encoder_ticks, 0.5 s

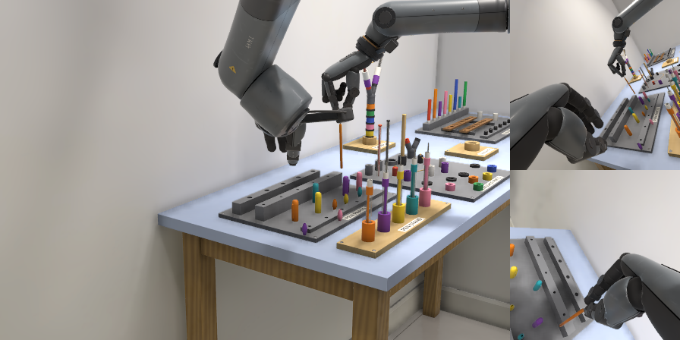R joints 11 40 -16 85 50 -50 -15, 592 -350 181, 1 0 -100, 92 40 1, 0, tips 16 38 124, 24 51 125, 6 44 72, -13 40 64. L joints 49 63 -85 93 -160 -19 -129, 487 87 207, 17 -48 -86, -50 71 -50, 14, tips 17 -32 124, 25 -62 124, 6 -62 125, -14 -63 121. Torso joints 888. Camera -12 1062 491, 48 -83 -28, -87 -50 -1
2173,2503,1870,3019,2621,1477,1875,0,16,38,124,24,51,125,6,44,72,-13,40,64,2602,2768,1077,3104,232,1829,581,14,17,-32,124,25,-62,124,6,-62,125,-14,-63,121,888

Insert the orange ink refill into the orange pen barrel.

2085,2519,1867,3249,2611,1394,1899,0,17,40,123,23,48,125,6,44,71,-13,41,63,2602,2767,1077,3103,231,1829,581,14,17,-31,123,25,-62,125,6,-63,125,-14,-62,121,889
